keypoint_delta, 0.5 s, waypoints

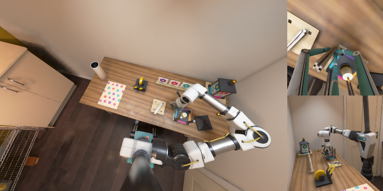R 283 858 214, -1 100 -1, 97 0 -26, 10, tips 0 -23 199, 5 3 199, -4 3 199. Base. Camera 1746, -1 93 36, 100 1 0

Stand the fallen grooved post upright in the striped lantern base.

R502499500504500498495500501t500509498i488493495m511493495 B500500500
